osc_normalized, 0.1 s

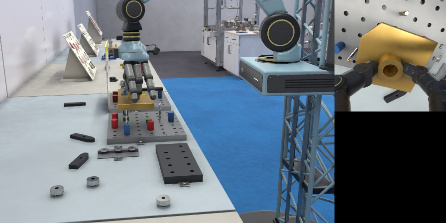R 588 94 134, -1 5 -100, -35 93 5, 32, tips 0 -29 175, 30 108 170, 0 26 178, -30 99 175. Base. Camera 522 1415 427, -4 -96 -27, -100 4 -1

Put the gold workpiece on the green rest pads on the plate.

[0.005, -0.001, -0.083, 0.000, 0.000, 0.000, 0.77, 0.000, 0.000, 0.000, 0.000, 0.000, 0.000, 0.000, 0.000, 0.000, 0.000, 0.000, 0.000, 0.000, 0.000, 0.000]
